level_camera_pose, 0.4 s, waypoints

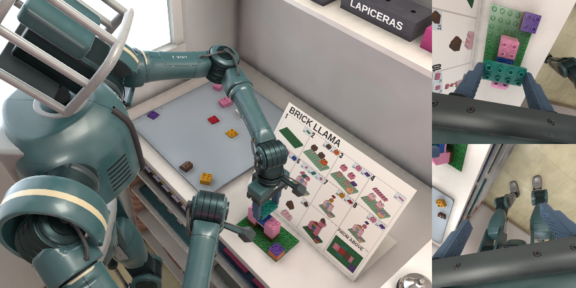R -29 905 586, -6 96 26, -8 26 -96, 110. L 128 1007 759, 0 100 0, -74 1 -68, 62. Base. Camera 1120, -1 71 71, 100 1 0
R493726396494596526492526404110 L532752440500600500426501432062 B500500500

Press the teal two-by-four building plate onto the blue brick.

L532754440500600500426501432052
